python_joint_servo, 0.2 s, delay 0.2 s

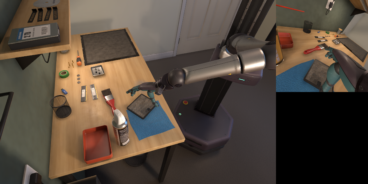R joints -18 65 -67 94 -138 -24 -129, 552 -338 846, 24 -14 -96, -9 -99 12, 96, tips -4 -33 105, 25 133 108, 4 112 125, -13 111 120, -28 104 103. Torso joints 602. Camera 1052 -80 1520, -60 -33 -73, -49 87 0
arm.servo_j([-0.313, 1.142, -1.170, 1.637, -2.410, -0.421, -2.249])
arm.gripper.move(0.096)
arm.move_thumb(-0.004, -0.033, 0.105)
arm.move_index(0.025, 0.133, 0.108)
arm.move_middle(0.004, 0.112, 0.125)
arm.move_ring(-0.013, 0.111, 0.120)
arm.move_little(-0.028, 0.104, 0.103)
torso.move(0.602)

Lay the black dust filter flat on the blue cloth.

arm.servo_j([-0.216, 1.227, -1.184, 1.477, -2.499, -0.748, -2.217])
arm.move_index(0.024, 0.133, 0.108)
arm.move_ring(-0.013, 0.110, 0.120)
arm.move_little(-0.028, 0.107, 0.101)
